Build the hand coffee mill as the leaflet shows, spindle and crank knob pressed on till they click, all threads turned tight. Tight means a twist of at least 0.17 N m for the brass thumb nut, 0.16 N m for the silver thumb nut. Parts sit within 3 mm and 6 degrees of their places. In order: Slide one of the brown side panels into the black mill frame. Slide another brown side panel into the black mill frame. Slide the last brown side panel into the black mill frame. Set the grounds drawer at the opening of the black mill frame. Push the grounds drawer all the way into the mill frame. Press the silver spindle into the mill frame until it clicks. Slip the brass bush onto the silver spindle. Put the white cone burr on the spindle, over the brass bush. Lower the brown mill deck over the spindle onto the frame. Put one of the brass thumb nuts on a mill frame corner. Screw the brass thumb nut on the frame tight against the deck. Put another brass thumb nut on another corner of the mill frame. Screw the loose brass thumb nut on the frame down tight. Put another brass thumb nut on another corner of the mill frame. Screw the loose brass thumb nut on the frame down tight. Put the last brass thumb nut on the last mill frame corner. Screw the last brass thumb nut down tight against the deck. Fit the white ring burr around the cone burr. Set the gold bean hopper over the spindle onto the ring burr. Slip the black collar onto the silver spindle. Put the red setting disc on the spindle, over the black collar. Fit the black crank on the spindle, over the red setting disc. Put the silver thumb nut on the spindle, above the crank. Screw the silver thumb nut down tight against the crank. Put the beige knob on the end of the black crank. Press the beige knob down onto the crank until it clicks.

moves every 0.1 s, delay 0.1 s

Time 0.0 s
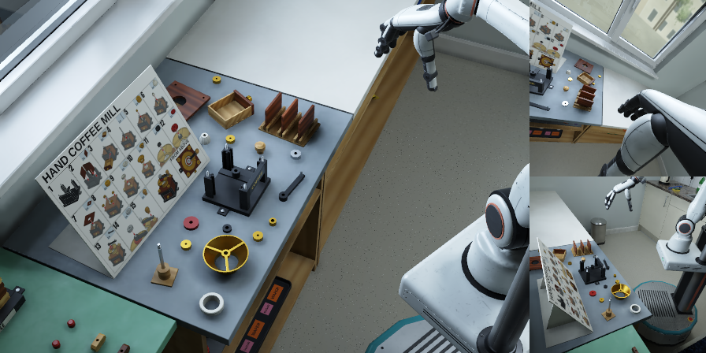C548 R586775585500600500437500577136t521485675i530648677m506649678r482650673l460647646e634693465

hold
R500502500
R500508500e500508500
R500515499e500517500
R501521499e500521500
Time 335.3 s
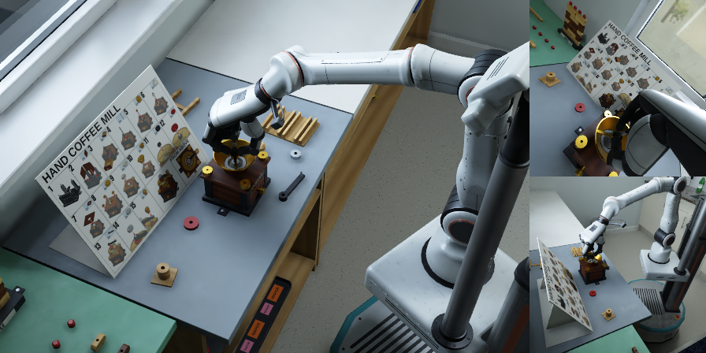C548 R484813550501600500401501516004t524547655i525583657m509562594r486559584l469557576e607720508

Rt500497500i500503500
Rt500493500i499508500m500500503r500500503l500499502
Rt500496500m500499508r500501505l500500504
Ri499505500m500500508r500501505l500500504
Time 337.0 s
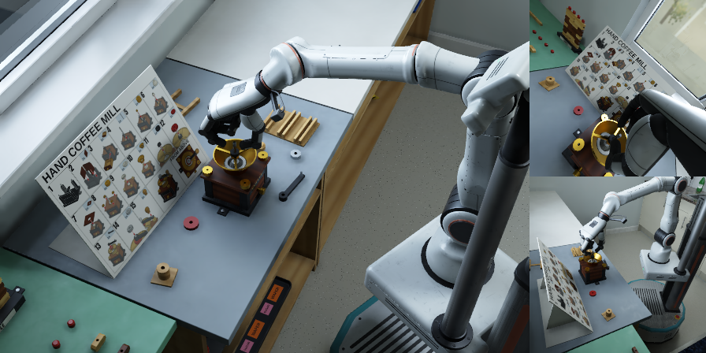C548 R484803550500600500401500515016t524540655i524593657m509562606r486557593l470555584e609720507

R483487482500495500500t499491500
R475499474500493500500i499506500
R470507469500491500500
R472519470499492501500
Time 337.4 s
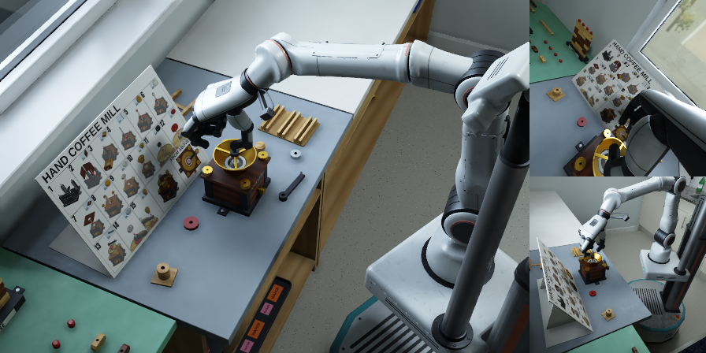C548 R474802539501600500400501505029t523532655i523601657m508562606r486557593l470555584e602721508

R476530474499493501500
R479538477500494501500
R481540480500494502500
R483540481499495502500
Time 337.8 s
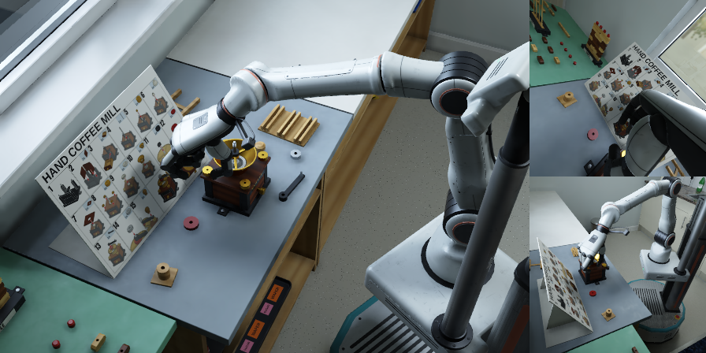C548 R463817528501600501400501495029t523532655i523602657m508562606r486557593l470555584e592723510

R485537483499496501500
R490528489500497501500
R496518495
R500509499
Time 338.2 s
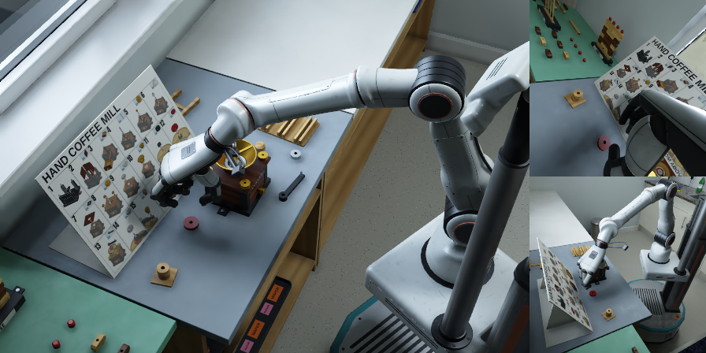C548 R458830523501600500401501490029t523532655i523602657m508562606r486557593l470555584e584726510

R501504500
R501501501
hold
R501500500
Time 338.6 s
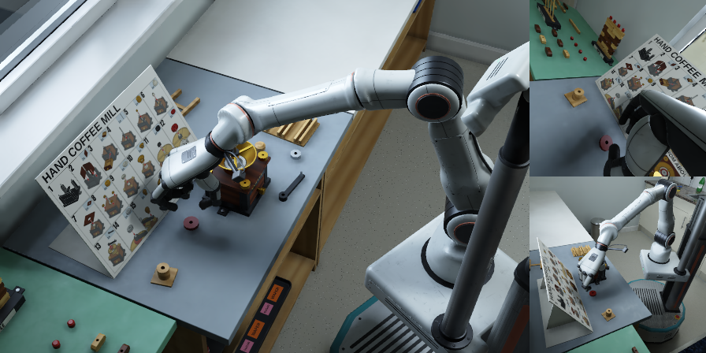C548 R458831523500600500400500490029t523532655i523602657m508562606r486557593l470555584e584726511

hold
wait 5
R502498501
hold
hold
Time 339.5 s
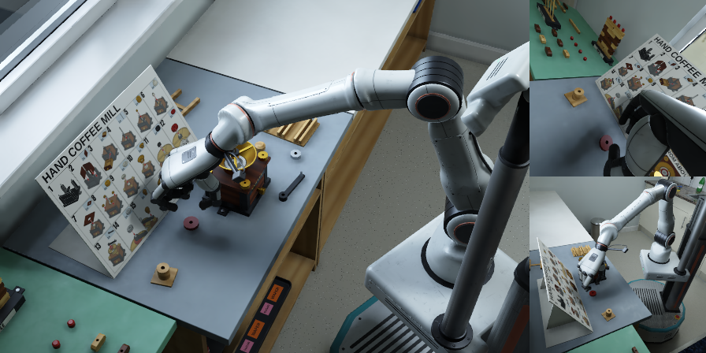C548 R459831523500600500400500490029t523532655i523602657m508562606r486557593l470555584e584726511

hold
R501506500
R501514501
R501524502
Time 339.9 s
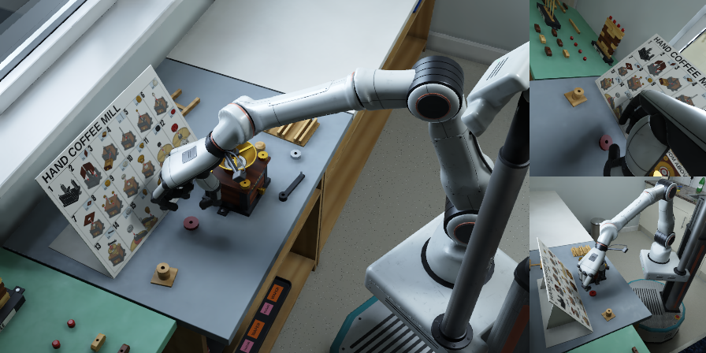C548 R459833523500600500400500490029t523532655i523602657m508562606r486557593l470555584e582727511

R501530502499500501500
R501527501
R501518500
R501508500
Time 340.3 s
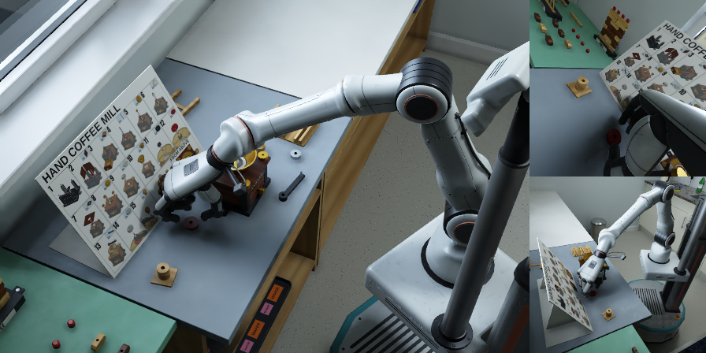C548 R458845524500600499400500490029t523532655i523602657m508562606r486557593l470555584e578729512

hold
hold
hold
R501500500501500500500
R501502499
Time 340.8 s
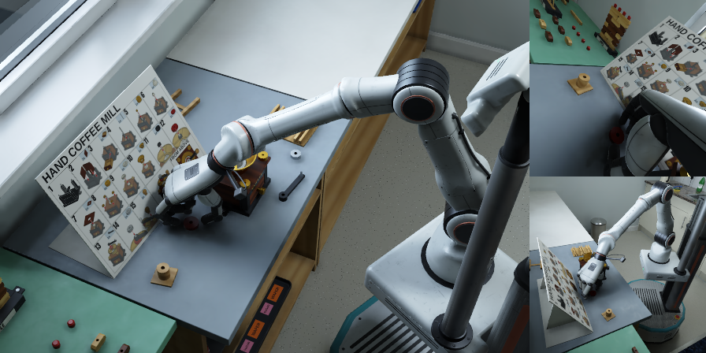C548 R458846524500600499400500490029t523532655i523602657m508562606r486557593l470555584e577729512

R501503499
R501503500
R501503500
R501499500
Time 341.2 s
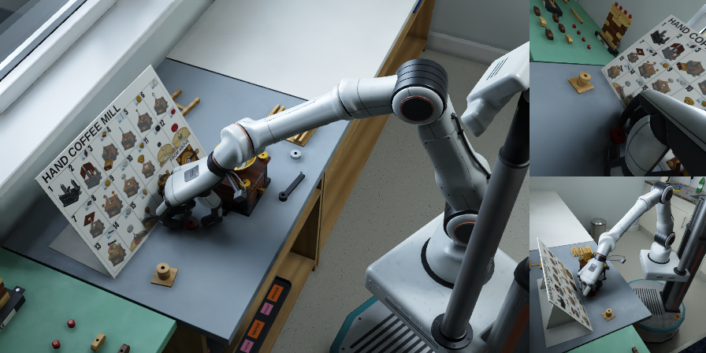C548 R458848524500600500400500490029t523532655i523601656m508562606r486557593l470555584e577729512

hold
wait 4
Rt501503500i500499500
R502499500t501508500i500495500
hold
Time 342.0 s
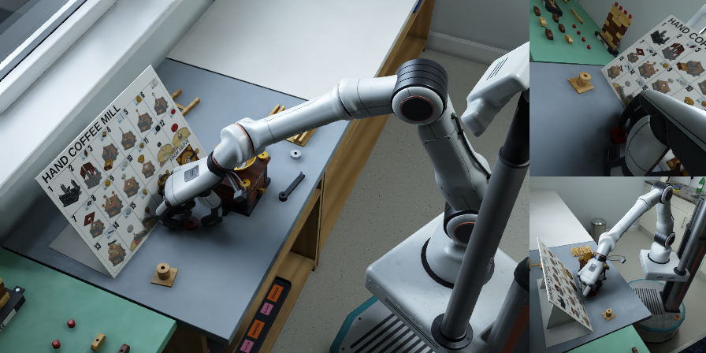C548 R458847524500600500400500490027t524533655i523601656m508562606r486557593l470555584e577729512

Ri501495500
Rt500502500i501495500
Ri500495500
Rt500499500i500499500
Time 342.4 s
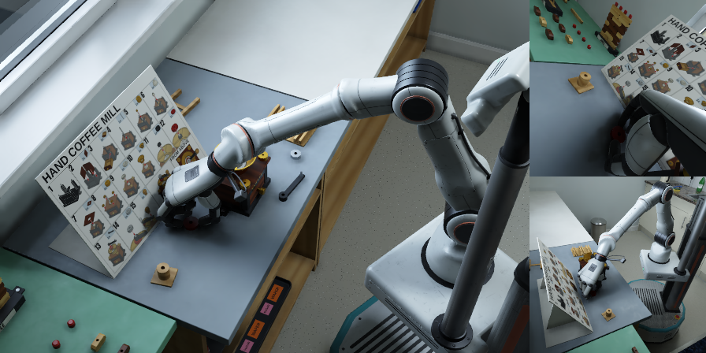C548 R459847524500600500400500490018t524539655i524595657m508562605r486557593l470555584e577729512

Rt500499499i500499499m500500499
Rt500502498i500497498m500500496r500500497l500501497
Rt501504498i501494498m500500495r500500496l501500496
Rm500500495r500500496l501501496
